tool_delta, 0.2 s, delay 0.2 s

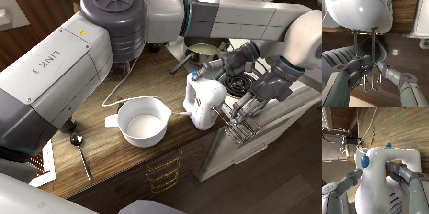R 119 413 416, -82 54 -18, 49 83 27, 52, tips 0 -34 145, 12 32 147, -12 39 146. L 216 415 279, -32 94 -13, 85 34 41, 8, tips 0 11 145, 12 -15 147, -12 -14 146. Camera 1481, -2 79 61, 100 2 0

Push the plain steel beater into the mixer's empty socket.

R499500499500500500524t500488500i500513500m500509500 L500500493500500500542t500521500i500485499m500475499
